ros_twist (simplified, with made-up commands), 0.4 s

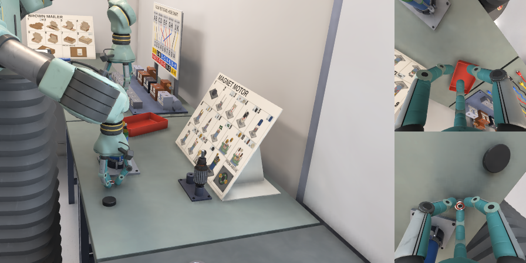R 378 -148 817, 0 0 -100, -100 -2 0, 18, tips 0 -17 146, 14 8 147, -15 9 146. L 403 180 1001, 0 0 -100, -99 14 0, 30, tips 0 23 146, 20 -12 146, -20 -11 146. Base. Camera 391 -1198 1378, 19 91 -36, 98 -18 8

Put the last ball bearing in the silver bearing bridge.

right_twist: {linear: {x: -0.001, y: 0.001, z: 0.013}, angular: {x: 0.00, y: 0.00, z: 0.00}}
right_gripper: {position: 0.003}
right_thumb: {thumb_x: 0.000, thumb_y: 0.000, thumb_z: 0.000}
right_index: {index_x: 0.000, index_y: 0.000, index_z: 0.000}
right_middle: {middle_x: 0.000, middle_y: 0.000, middle_z: 0.000}
left_twist: {linear: {x: 0.000, y: 0.000, z: 0.000}, angular: {x: 0.00, y: 0.00, z: 0.00}}
left_gripper: {position: 0.030}
left_thumb: {thumb_x: 0.000, thumb_y: 0.000, thumb_z: 0.000}
left_index: {index_x: 0.000, index_y: 0.000, index_z: 0.000}
left_middle: {middle_x: 0.000, middle_y: 0.000, middle_z: 0.000}
cmd_vel: {linear: {x: 0.000, y: 0.000}, angular: {z: 0.000}}
